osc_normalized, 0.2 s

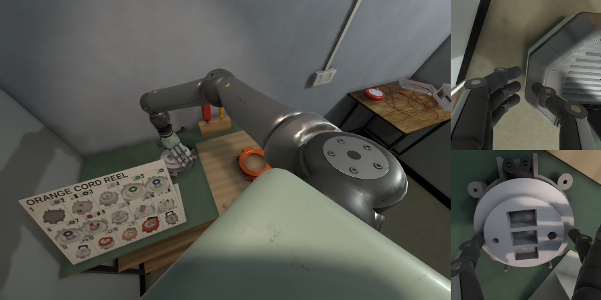R 639 -234 871, -2 0 -100, -100 -8 2, 120, tips 0 -70 145, 23 100 131, 0 68 147, -23 99 132. L 121 284 435, 1 -1 -100, 1 -100 1, 13, tips 0 17 145, 23 -15 147, 0 -15 147, -23 -15 147. Base. Head -46 52. Camera 107 -54 1539, 43 -44 -79, -72 -70 0

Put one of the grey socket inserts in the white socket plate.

[-0.001, 0.002, 0.038, 0.000, 0.000, 0.000, -0.91, 0.000, 0.000, 0.000, 0.000, 0.000, 0.000, 0.000, 0.000, 0.000, 0.000, 0.000, 0.000, 0.000, 0.000, 0.000, 0.000, 0.000, 0.000, 0.78, 0.000, 0.000, 0.000, 0.000, 0.000, 0.000, 0.000, 0.000, 0.000, 0.000, 0.000, 0.000, 0.000, 0.000, 0.000, 0.000, 0.000]
